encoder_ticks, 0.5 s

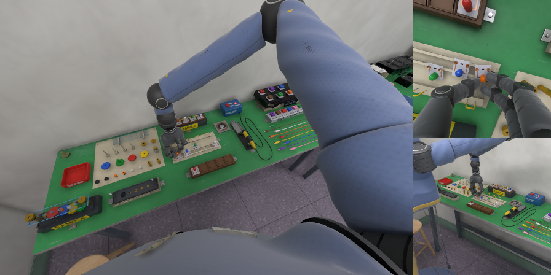R joints 99 5 -118 110 -61 -1 75, 586 116 38, 0 0 -100, -46 89 0, 3, tips 0 -14 177, 15 16 178, -15 7 176. Torso joints 724. Base. Head -5 52. Camera 132 -9 733, 61 -5 -79, -8 -100 0
3178,2107,702,3304,1348,2040,2903,3,0,-14,177,15,16,178,-15,7,176,724,0,0,2048,1994,2641

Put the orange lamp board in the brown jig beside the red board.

3216,2151,726,3372,1337,2058,2957,0,0,-12,176,15,13,177,-15,8,177,722,0,0,2048,1994,2640
